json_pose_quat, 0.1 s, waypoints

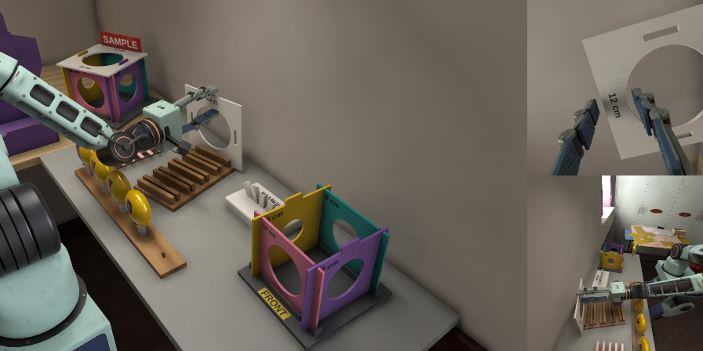R 577 294 182, 98 18 0, -1 1 -100, 52. Base. Camera -40 -575 718, 55 60 -58, 74 -67 2
{"arm": {"position": [0.577, 0.294, 0.182], "rotation": [0.544, -0.543, 0.455, -0.449], "gripper": 0.052}, "base": [0.000, 0.000, 0.000]}

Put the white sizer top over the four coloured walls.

{"arm": {"position": [0.585, 0.297, 0.182], "rotation": [0.549, -0.540, 0.456, -0.447]}}
